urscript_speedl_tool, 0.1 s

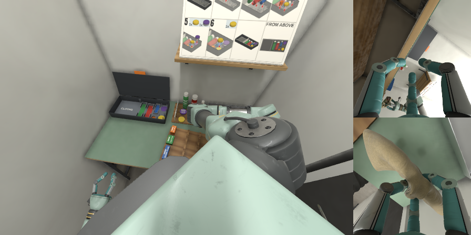R 368 630 314, 0 100 -4, 98 1 22, 15, tips 0 -10 147, 27 12 145, 4 6 144. L -361 727 158, 12 0 99, -87 -49 10, 33, tips 0 25 147, 21 -12 147, -22 -12 147. Base. Head -42 52. Camera 1539, 0 79 61, 100 0 0

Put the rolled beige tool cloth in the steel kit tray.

speedl(in_tool([0.060, 0.022, -0.010, -0.02, 0.02, 0.08]), a=5) # right
rq_move(218) # right
set_thumb([0.000, 0.000, 0.000]) # right
set_index([0.000, 0.000, 0.000]) # right
set_middle([0.000, 0.000, 0.000]) # right
speedl(in_tool([0.000, 0.000, 0.000, 0.00, 0.00, 0.00]), a=5) # left
rq_move(195) # left
set_thumb([0.000, 0.000, 0.000]) # left
set_index([0.000, 0.000, 0.000]) # left
set_middle([0.000, 0.000, 0.000]) # left
set_base([0.000, 0.000, 0.00])
set_head([0.00, 0.00])
